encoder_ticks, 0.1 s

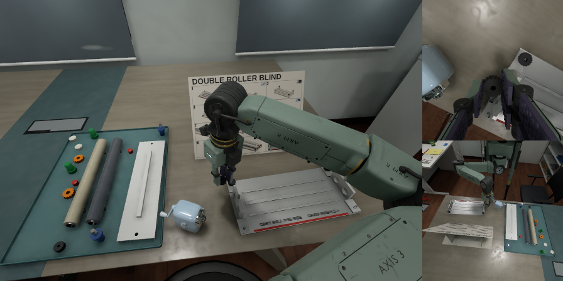R joints 69 94 -76 132 -78 97 25, 571 -17 875, 0 0 -100, 64 -77 0, 21. Torso joints 615. Base. Head 2 45. Camera 238 2 1348, 71 2 -70, 3 -100 0
2835,3122,1178,3551,1166,3152,2328,21,615,0,0,2048,2068,2557

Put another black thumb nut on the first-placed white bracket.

2833,3122,1177,3551,1165,3152,2330,0,615,-50,-2,2005,2070,2557
